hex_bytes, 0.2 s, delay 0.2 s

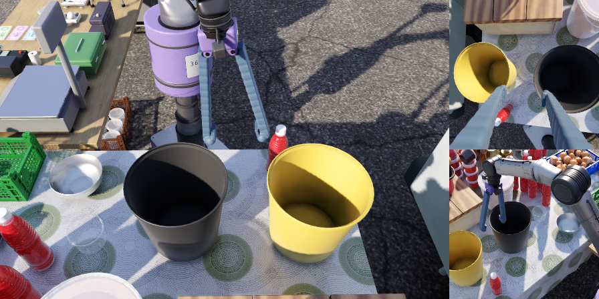R 27 672 650, 14 99 -2, -99 14 6, 110. Camera 1086, 0 75 66, 100 0 0

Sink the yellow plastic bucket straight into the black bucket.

81D68198E8368208EC6C5
